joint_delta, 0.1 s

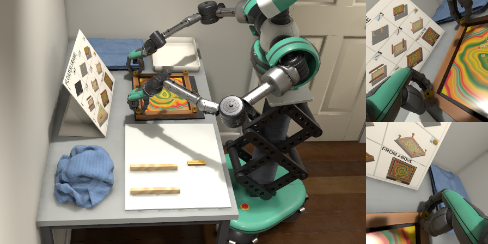R joints 72 45 -75 88 36 -76 79, 616 -245 49, 0 1 -100, 86 -50 -1, 17, tips 15 30 124, 24 61 125, 6 63 125, -10 40 59, -21 40 54. L joints 69 28 -69 79 56 -55 14, 614 46 50, -1 1 -100, -82 57 1, 17, tips 16 -30 124, 24 -61 126, 6 -62 125, -10 -40 59, -21 -40 54. Torso joints 235. Base. Camera 715 1655 1300, -14 -76 -63, -99 13 7

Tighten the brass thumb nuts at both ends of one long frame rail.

R511417505423480350671486t502513496i499493498m499491496r500501498l500500499 L511479523401714496131486t499487497i499507498m500506498r500499498l500499498 B500500500
